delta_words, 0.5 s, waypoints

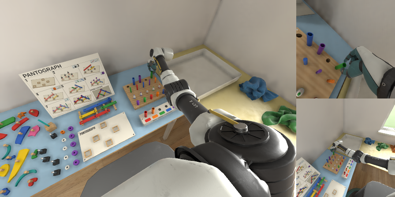R 36 611 684, 0 100 0, -63 0 78, 11, tips 15 29 124, 15 66 125, 6 44 74, -10 40 66, -21 39 60. Base. Head -29 54. Camera 702, 1 82 57, 100 -1 0

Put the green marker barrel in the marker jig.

R down 5 tipaway 0 close 11t500507500i500494500m500500500r500501499l500500500 B500501500 E500500
